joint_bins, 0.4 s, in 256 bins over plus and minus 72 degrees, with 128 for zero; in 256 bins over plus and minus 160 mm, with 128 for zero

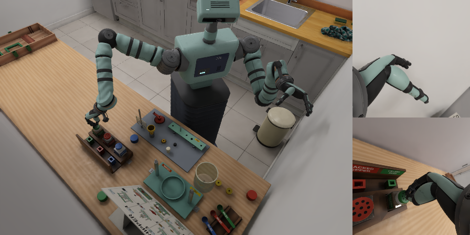R joints 69 133 -103 116 -138 78 -83, 169 -667 994, 0 0 -100, -32 -95 0, 0, tips 13 36 102, 18 46 104, 4 48 104. L joints 65 7 -4 110 28 -96 125, 589 59 1339, 68 -72 -13, -74 -67 -11, 81, tips 13 10 103, 18 -89 104, 3 -89 105. Torso joints 284. Base. Camera 930 -497 1896, -59 21 -78, 31 95 2

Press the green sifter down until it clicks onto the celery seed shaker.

128 126 126 127 127 126 131 24 128 128 128 128 128 128 128 128 128 128 128 128 128 128 128 128 255 128 128 128 128 128 128 128 128 128 128 128 128 128
